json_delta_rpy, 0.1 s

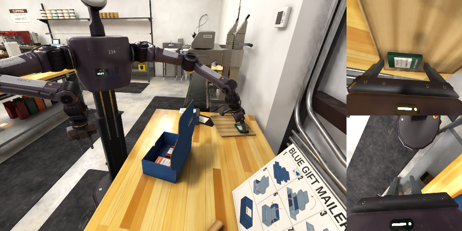R 318 -200 94, 0 0 -100, 0 100 0, 30. L 547 669 36, 21 36 -91, -86 51 1, 110. Base. Camera 1077 -217 596, -74 50 -46, 56 83 0

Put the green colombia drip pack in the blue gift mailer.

{"left": {"position": {"x": 0.2, "y": 1.2, "z": -1.6}}}
